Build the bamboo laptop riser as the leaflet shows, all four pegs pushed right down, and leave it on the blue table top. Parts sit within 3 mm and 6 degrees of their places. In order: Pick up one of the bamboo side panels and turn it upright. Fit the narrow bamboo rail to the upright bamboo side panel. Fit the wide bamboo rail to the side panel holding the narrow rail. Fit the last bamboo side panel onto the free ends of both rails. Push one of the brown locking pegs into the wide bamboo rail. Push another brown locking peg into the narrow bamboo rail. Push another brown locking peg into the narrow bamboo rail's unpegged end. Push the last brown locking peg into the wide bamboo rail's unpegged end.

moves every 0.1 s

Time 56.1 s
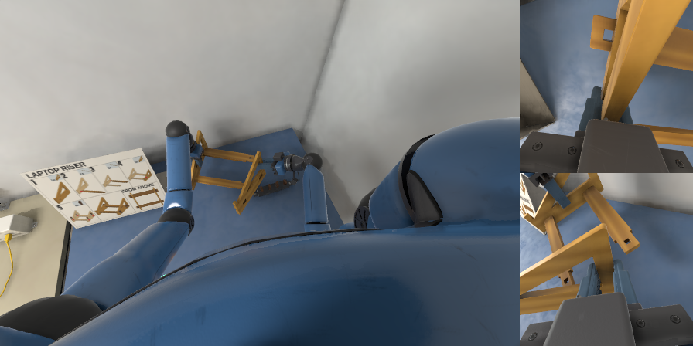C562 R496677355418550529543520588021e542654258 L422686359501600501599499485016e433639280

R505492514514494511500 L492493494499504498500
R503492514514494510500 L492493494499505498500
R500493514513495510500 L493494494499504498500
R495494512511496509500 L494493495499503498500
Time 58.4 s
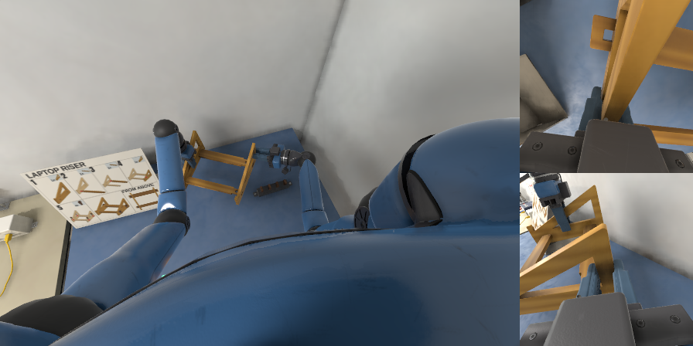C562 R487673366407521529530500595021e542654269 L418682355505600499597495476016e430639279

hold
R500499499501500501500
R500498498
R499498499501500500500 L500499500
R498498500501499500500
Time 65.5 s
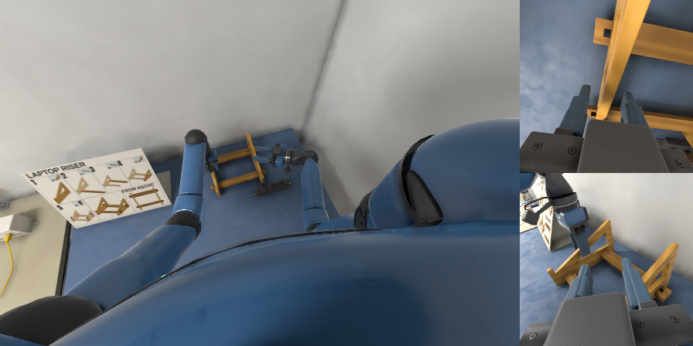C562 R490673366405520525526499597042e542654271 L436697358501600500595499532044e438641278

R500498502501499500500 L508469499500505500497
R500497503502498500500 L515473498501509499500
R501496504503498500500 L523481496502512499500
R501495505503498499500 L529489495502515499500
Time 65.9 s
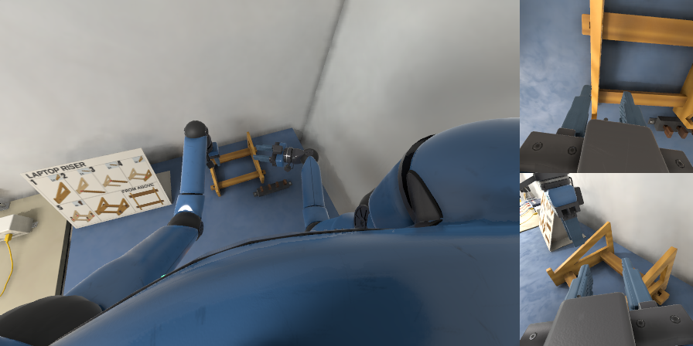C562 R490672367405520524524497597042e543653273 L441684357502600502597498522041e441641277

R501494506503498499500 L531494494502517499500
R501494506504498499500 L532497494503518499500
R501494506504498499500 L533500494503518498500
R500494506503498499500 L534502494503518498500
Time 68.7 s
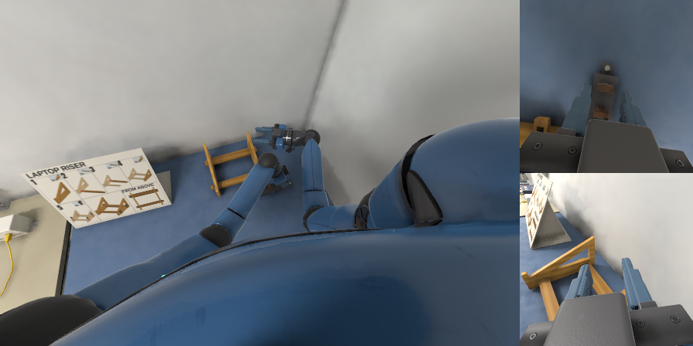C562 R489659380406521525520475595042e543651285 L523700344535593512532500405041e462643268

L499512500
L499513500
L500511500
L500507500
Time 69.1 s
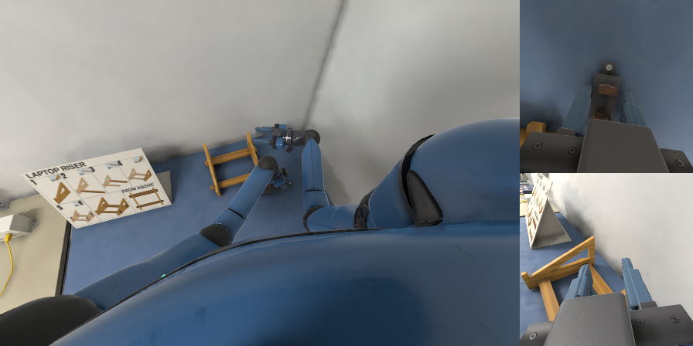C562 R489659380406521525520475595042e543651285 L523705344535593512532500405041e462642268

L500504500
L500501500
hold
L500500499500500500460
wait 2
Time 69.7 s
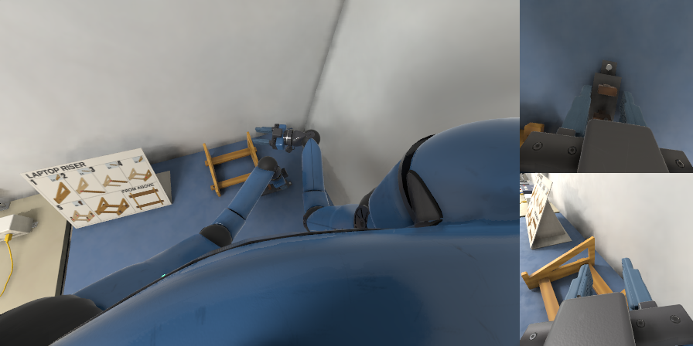C562 R489659380406521525520475595042e543651285 L523706344535593512532500405041e462642269

L500499500
hold
hold
hold
hold
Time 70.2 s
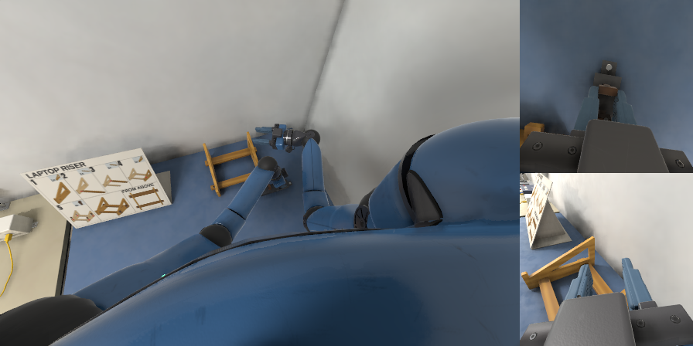C562 R489659380406521525520475595042e543651285 L523706344535593512532500405023e462642269

L500496500
L500490500
L499483500
L498477499
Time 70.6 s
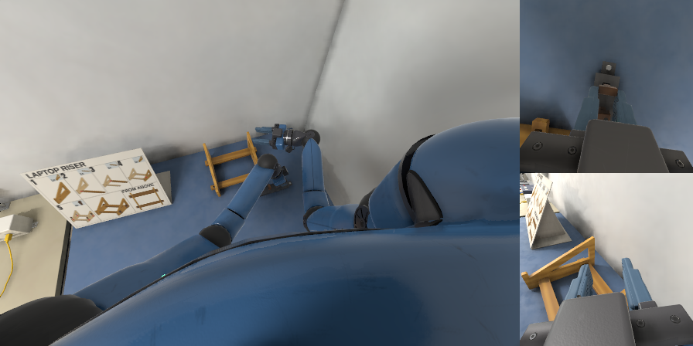C562 R489659380406521525520475595042e543651285 L523700344535593512532500405023e462643268

L492473499
L484471498
L472472498
L461476499499499501500
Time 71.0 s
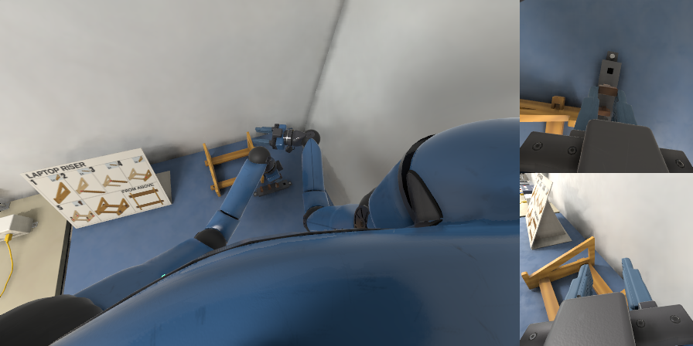C562 R489659380406521525520475595042e543651285 L515689343535593512532500405023e458645266

L454480500
L450485502499500501500
L448489503498500502500
L448490504498500503500
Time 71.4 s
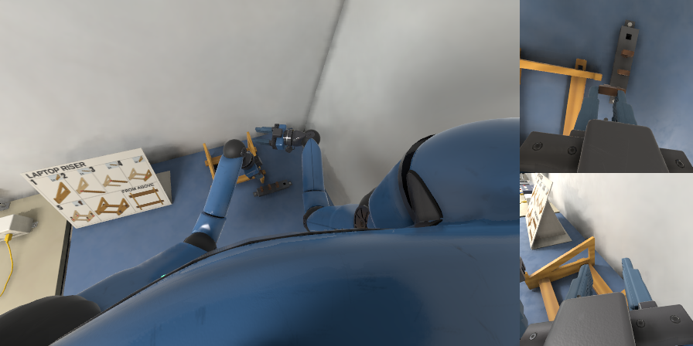C562 R489659380406521525520475595042e543651285 L494682344534593511533499406023e451647264

L448491505498500503500
L447492505498500503500
L447493505
L447495506498500502500
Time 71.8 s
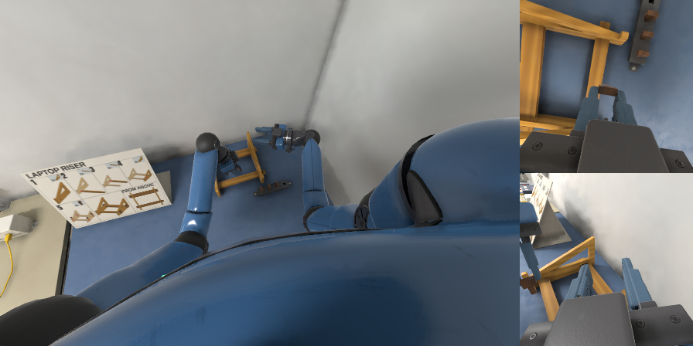C562 R489659380406521525520475595042e543651285 L468678346531595508533498406023e444647265

L447495507498501503500
L448496507
L448498508499500502500
L449500510
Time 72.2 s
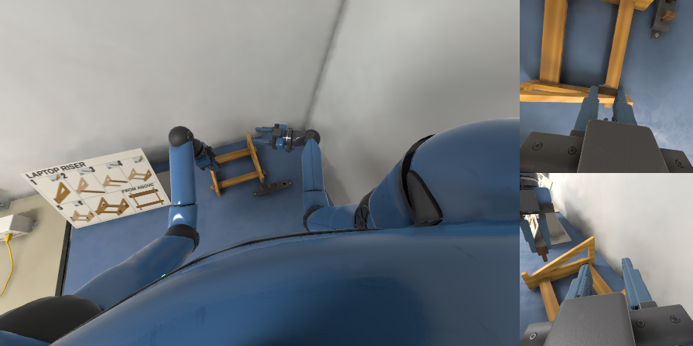C562 R489659380406521525520475595042e543651285 L448676349528596506532497405023e437645270

L450504514
L453509517
L460517522
L468524527502499499500
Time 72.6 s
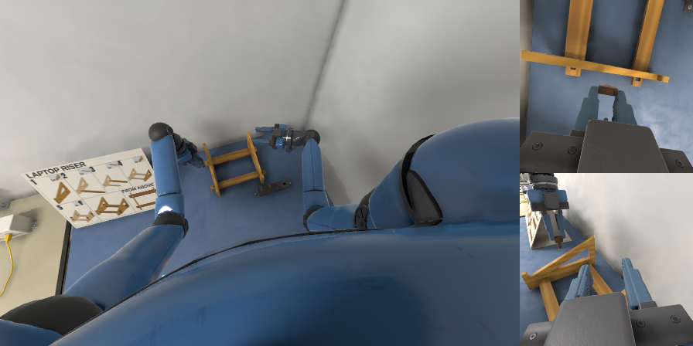C562 R489659380406521525520475595042e543651285 L426682359529596506532496405023e429640277

L477530530504499497500
L487532530504500496500
L498528527504500497500
L506522521503499498500
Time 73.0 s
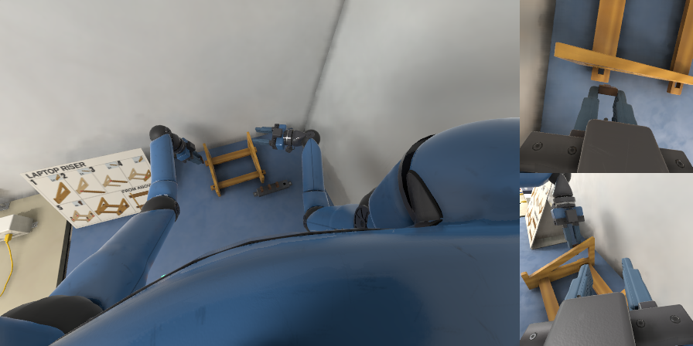C562 R489659380406521525520475595042e543651285 L421694369534594510532498405023e423632287

L510513513502499499500
L509505506
L505502502
L502500500
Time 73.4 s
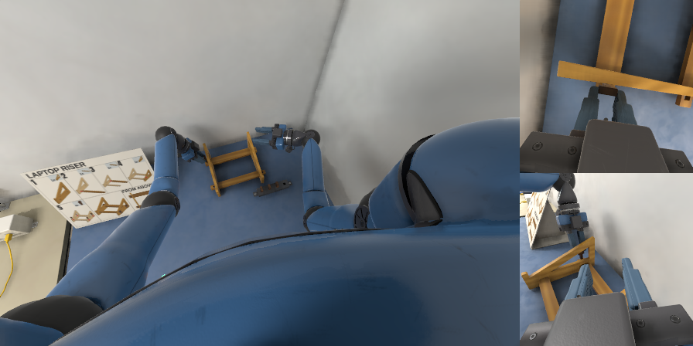C562 R489659380406521525520475595042e543651285 L424698373535593512533500405023e424630290

hold
hold
hold
hold
L502501501500501499500
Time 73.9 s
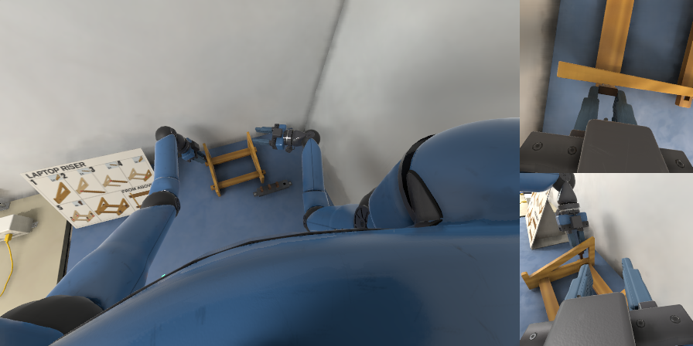C562 R489659380406521525520475595042e543651285 L424698373535593512532500405023e424630290

L504502502
L504503501
L502505501501500500500
L501509500
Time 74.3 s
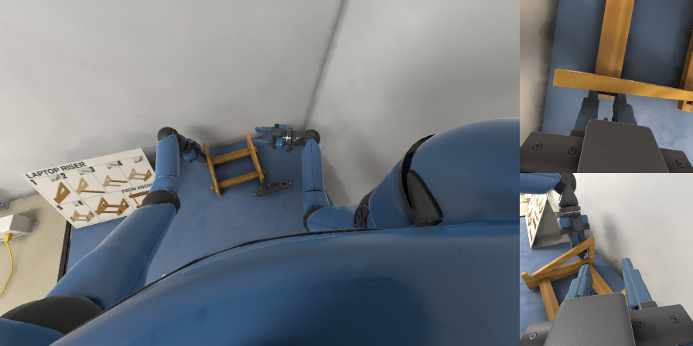C562 R489659380406521525520475595042e543651285 L425700374536593512532500405023e424629291

L500510500
L500511500
L500512500
L500510500
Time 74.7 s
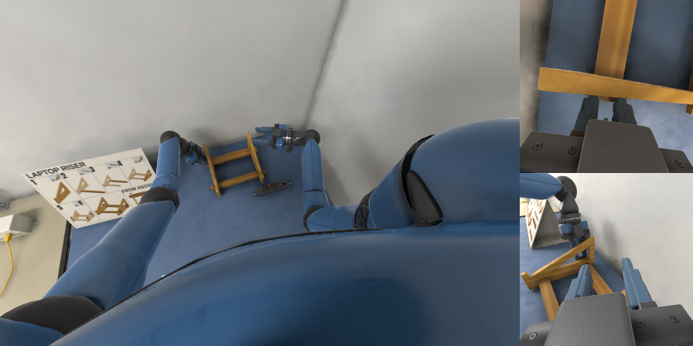C562 R489659380406521525520475595042e543651285 L426705374536593512532500405023e424627293

L500506500
hold
hold
hold
L500502499500500500519
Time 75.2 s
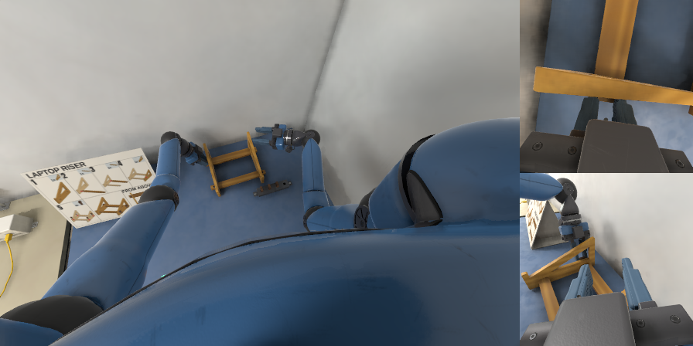C562 R489659380406521525520475595042e543651285 L425706374536593512532500405023e423627293

hold
hold
L500500500
L499498500
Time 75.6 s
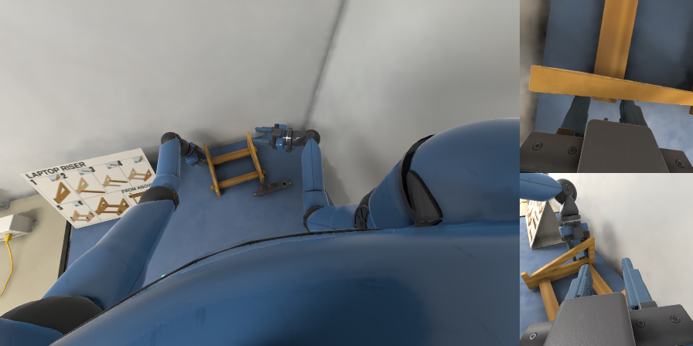C562 R489659380406521525520475595042e543651285 L425707374536593512532500405042e423627293

L497496499
L495492498
L492485496
L489479494
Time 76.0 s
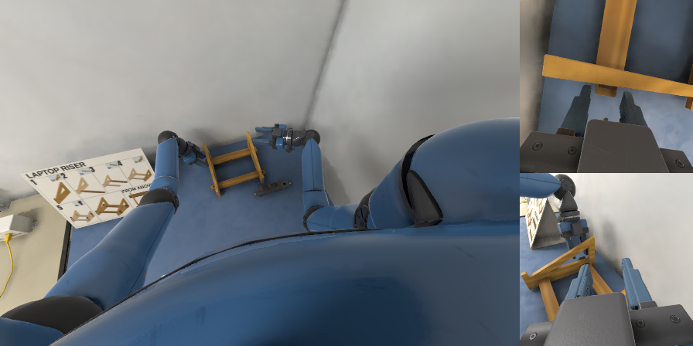C562 R489659380406521525520475595042e543651285 L423703373536593512532500405042e423629291

L493472489499500501500
L500466484499499502500
L512465479499499503500
L524467476499499503500
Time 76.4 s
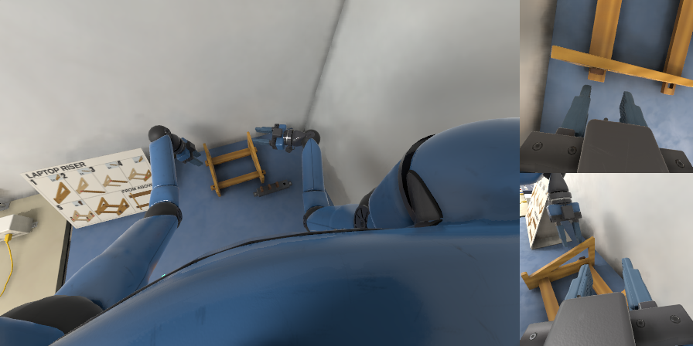C562 R489659380406521525520475595042e543651285 L422691368533594512533501406042e426636282

L535474477499500502500
L543482479499500502500
L547491482499500502500
L550497485499501502500
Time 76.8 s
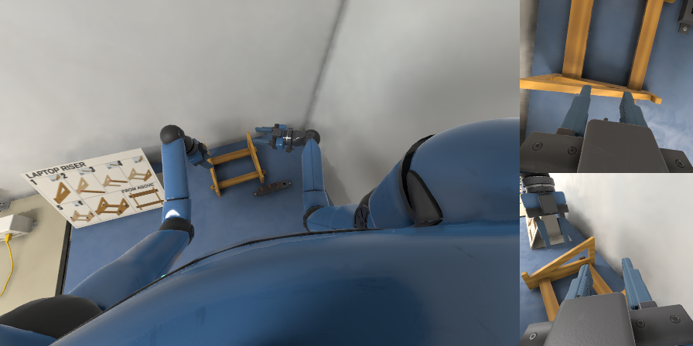C562 R489659380406521525520475595042e543651285 L440680357528595512534502406042e434643273

L551500487499501501500
L551502487498501501500
L551504488499501501500
L551506489499501501500
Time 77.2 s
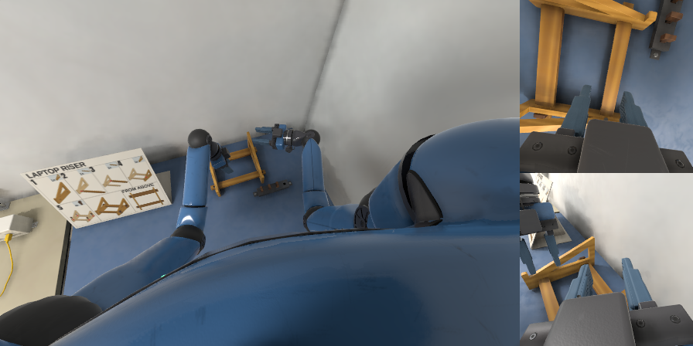C562 R489659380406521525520475595042e543651285 L463681351526596510533501405042e442645269

L551507489499501501500
L551508489499501501500
L550509490499500501500
L550511490499500501500
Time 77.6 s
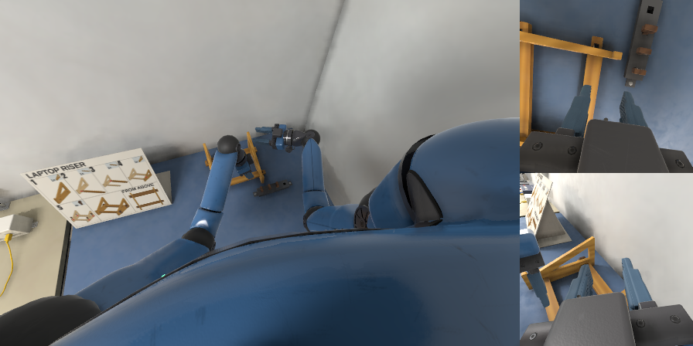C562 R489659380406521525520475595042e543651285 L483684347524597508532500405042e450646267

L549513490499501501500
L547516490500501501500
L542520490500501501500
L535523492
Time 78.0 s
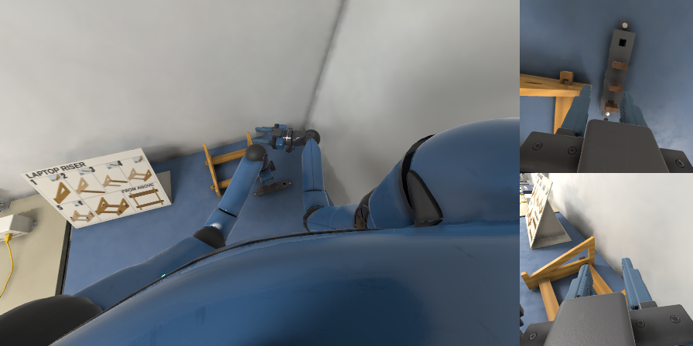C562 R489659380406521525520475595042e543651285 L507693342521597507531500405042e458644267

L523519495500500500500
L511514497
L504507499500500500500
hold
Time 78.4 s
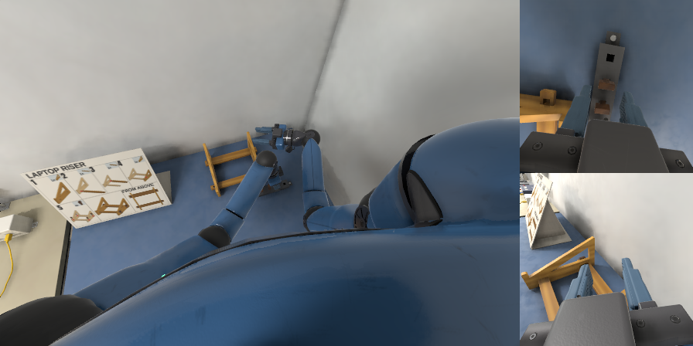C562 R489659380406521525520475595042e543651285 L513699341521598507531500405042e461643268

L500500500
hold
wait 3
L499500500
hold
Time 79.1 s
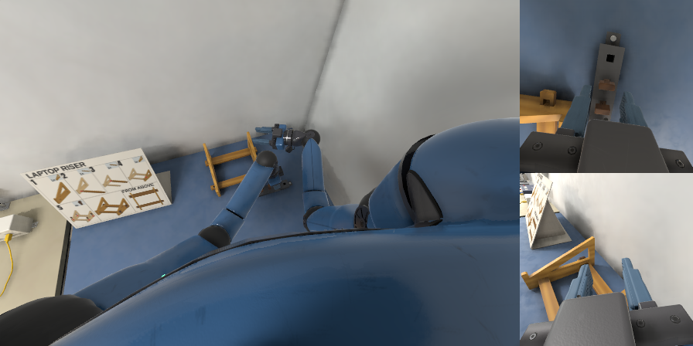C562 R489659380406521525520475595042e543651285 L513699341521598507531500405042e461643268

hold
hold
L500504500
L500509500
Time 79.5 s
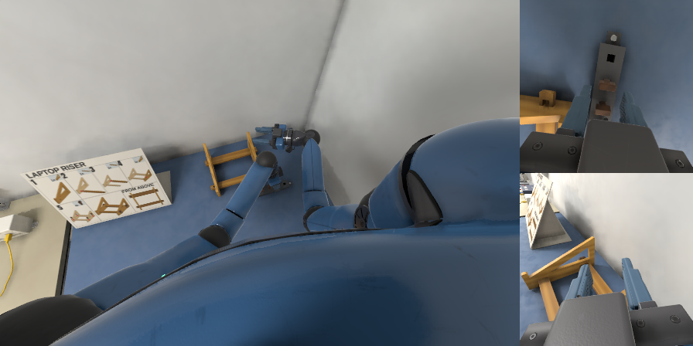C562 R489659380406521525520475595042e543651285 L513701341521598507531500405042e461643268

L500512499500499500500
L500512500
L500510499
L500507500
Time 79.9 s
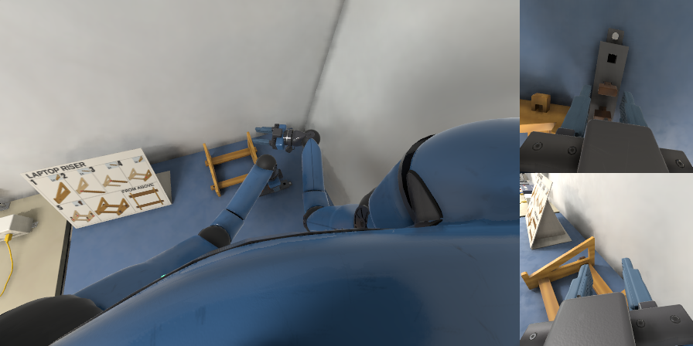C562 R489659380406521525520475595042e543651285 L513706341521598507531500405042e461643268

hold
hold
L500499500500500500460
L500500500500500500460
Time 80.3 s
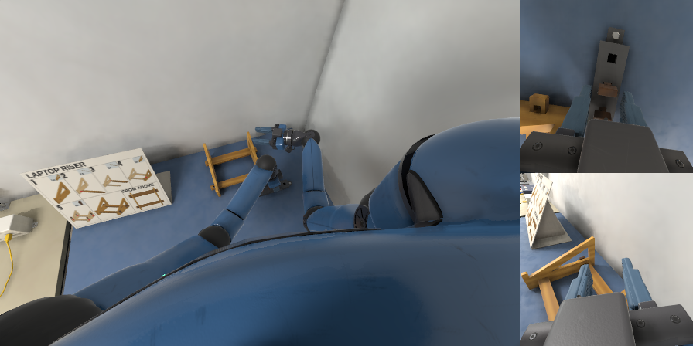C562 R489659380406521525520475595042e543651285 L513706341521598507531500405042e461643268

L501500500500500500460
L500500500500500500462
hold
hold
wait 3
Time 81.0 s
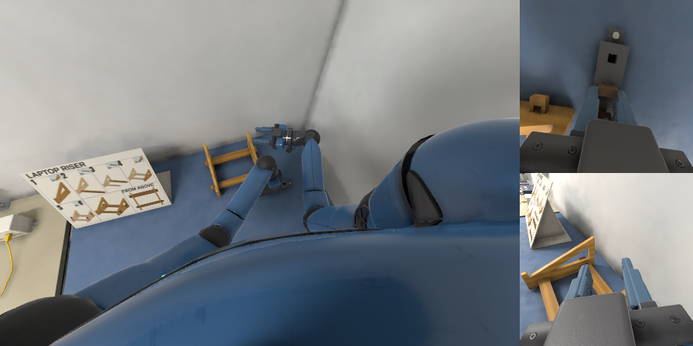C562 R489659380406521525520475595042e543651285 L513706341521598507531500405023e461643268

hold
L500495499
L500489499
L500482500
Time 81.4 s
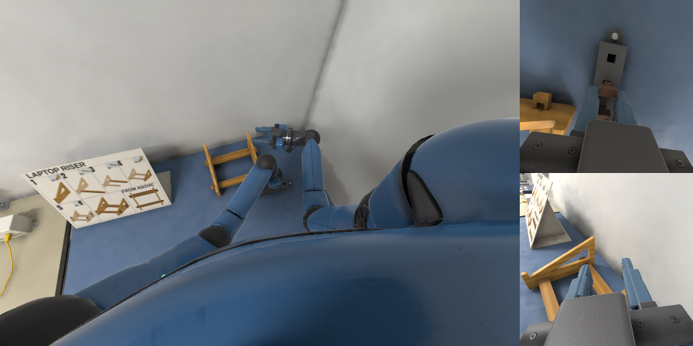C562 R489659380406521525520475595042e543651285 L513703341521598507531500405023e461643267

L498476500
L491472499
L481471497
L468473495499500500500
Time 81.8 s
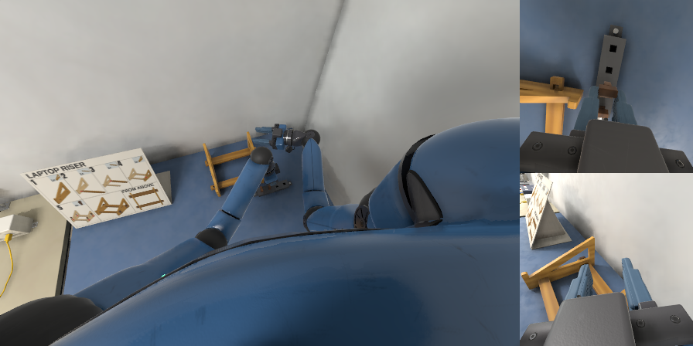C562 R489659380406521525520475595042e542651285 L507690340521597507531500405023e459644266

L457478494
L450484493498501501500
L448488493
L446491493499500501500
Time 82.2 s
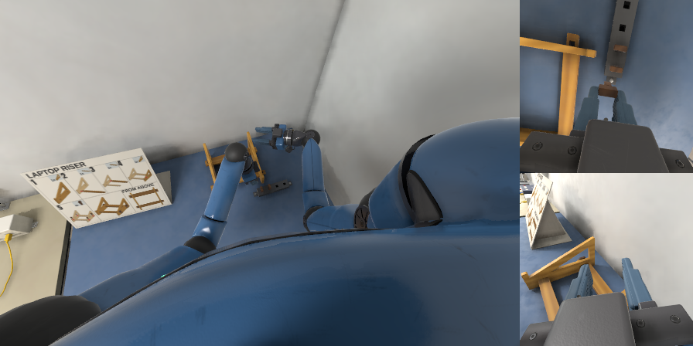C562 R489659380406521525520475595042e543651285 L485683337521598505531499405023e451648261

L446493492
L446494492499500501500
L445496492
L445499493
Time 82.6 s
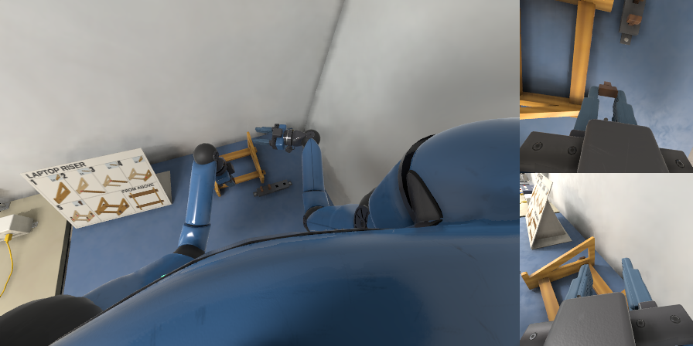C562 R489659380406521525520475595042e543651285 L461681333520598505531498405023e443650256

L445502494
L446506497
L450513499500499501500
L458523504
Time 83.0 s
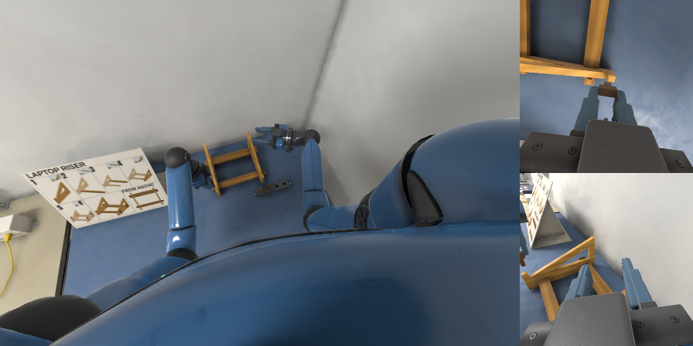C562 R489659380406521525520475595042e543651285 L439685332520598505532498405023e437651254

L469530509501499500500
L486530513502499499500
L500526513502500500500
L506516510502500500500
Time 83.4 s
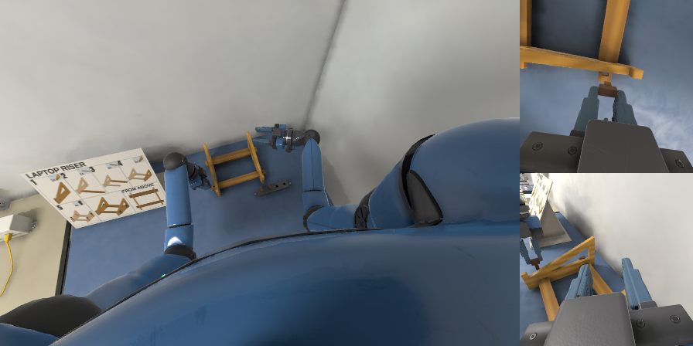C562 R489659380406521525520475595042e543651285 L434696337521598506532499405023e435650255

L507507505
L505502502
hold
hold
hold
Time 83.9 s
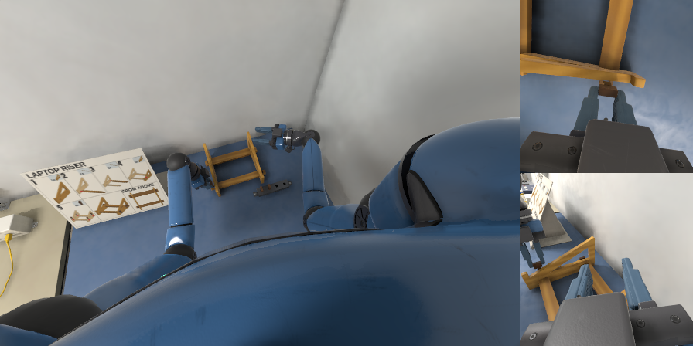C562 R489659380406521525520475595042e543651285 L435698339521597507532500405023e436650256

L502501501
L503502501
L503503501500500501500
L502505501
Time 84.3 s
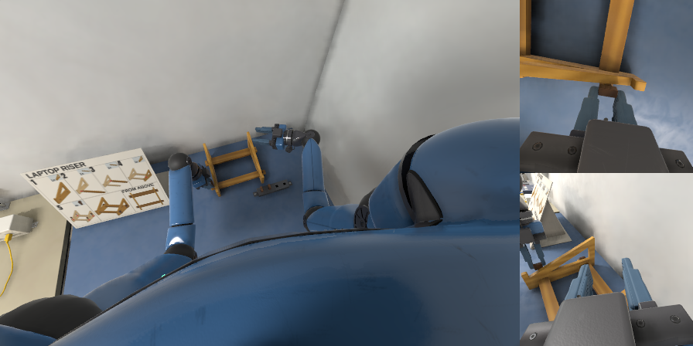C562 R489659380406521525520475595042e543651285 L436699339521598507532500405023e436650256

L501508501
L500510501
L499511501
L499512501
